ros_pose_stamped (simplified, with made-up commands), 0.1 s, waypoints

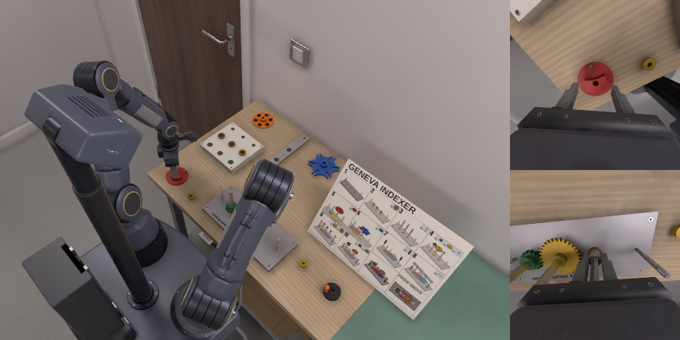R 380 -47 53, 0 0 -100, 0 -100 0, 23. L 336 343 53, 0 -1 -100, -58 -81 1, 62. Base. Camera -132 -559 1292, 43 44 -79, 72 -69 0
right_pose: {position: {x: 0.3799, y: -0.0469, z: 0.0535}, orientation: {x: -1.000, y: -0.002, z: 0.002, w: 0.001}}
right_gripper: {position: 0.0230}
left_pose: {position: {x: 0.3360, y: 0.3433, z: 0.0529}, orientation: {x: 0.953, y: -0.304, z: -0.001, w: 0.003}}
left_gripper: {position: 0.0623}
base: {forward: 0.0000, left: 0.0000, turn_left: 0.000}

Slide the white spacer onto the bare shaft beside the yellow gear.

right_pose: {position: {x: 0.3798, y: -0.0470, z: 0.0532}, orientation: {x: -1.000, y: 0.000, z: 0.001, w: 0.000}}
right_gripper: {position: 0.0320}
left_pose: {position: {x: 0.3359, y: 0.3430, z: 0.0530}, orientation: {x: 0.952, y: -0.306, z: 0.001, w: 0.003}}
base: {forward: 0.0003, left: -0.0009, turn_left: 0.001}
